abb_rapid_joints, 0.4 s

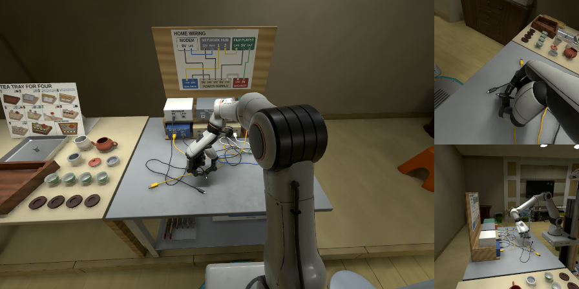R joints -11 25 94 3 95 -123, 496 192 51, -29 -15 -94, -17 98 -11, 0, tips 25 51 154, 26 80 156, 9 63 90, -14 59 80, -31 59 73. Torso joints 378. Base. Head -2 42. Camera 25 154 651, 74 -3 -67, -3 -100 0
MoveAbsJ [-10.5,25.0,94.2,3.4,94.9,-122.5], vmax, fine, tool0;
g_MoveTo 0.0;
Set_thumb [24.6,51.3,154.1];
Set_index [25.9,79.6,156.5];
Set_middle [9.4,63.2,90.2];
Set_ring [-14.1,59.4,80.3];
Set_little [-30.9,59.2,72.9];
Set_torso [377.7];
Set_base [0.0,0.0,0.0];
Set_head [-2.0,41.9];

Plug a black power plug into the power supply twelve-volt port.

MoveAbsJ [-8.1,19.9,98.4,8.8,85.5,-105.8], vmax, fine, tool0;
Set_thumb [25.4,57.6,151.4];
Set_index [26.9,73.5,153.4];
Set_middle [9.4,63.9,89.4];
Set_ring [-14.1,60.2,80.1];
Set_little [-30.3,59.0,72.8];
